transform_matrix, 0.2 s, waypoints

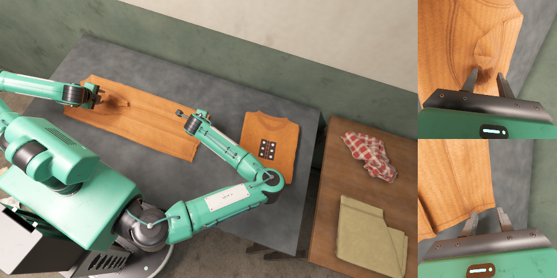R 610 -113 72, 58 13 -80, 78 18 59, 44. L 443 357 78, 53 12 -84, 82 17 54, 44. Base. Camera 52 -379 1175, 40 15 -90, 52 -85 8
right matrix: -0.219 0.785 0.580 0.610 0.976 0.179 0.126 -0.113 -0.005 0.593 -0.805 0.072; gripper: 0.044
left matrix: -0.208 0.822 0.531 0.443 0.978 0.172 0.117 0.357 0.005 0.543 -0.840 0.078; gripper: 0.044
base: 0.000 0.000 0.000

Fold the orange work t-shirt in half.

right matrix: -0.220 0.785 0.579 0.607 0.976 0.180 0.125 -0.113 -0.006 0.592 -0.806 0.081
left matrix: -0.208 0.822 0.530 0.441 0.978 0.172 0.116 0.361 0.004 0.543 -0.840 0.086
base: 0.000 0.000 -0.001
